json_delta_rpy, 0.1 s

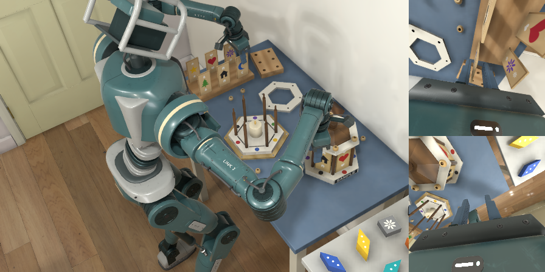R 340 -412 242, 0 0 -100, -42 -91 0, 36. L 503 200 114, 14 -1 -99, 6 100 0, 25. Base. Camera -323 -1111 1413, 28 61 -74, 84 -53 -12

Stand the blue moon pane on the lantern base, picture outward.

{"left": {"grip": 0.00}}
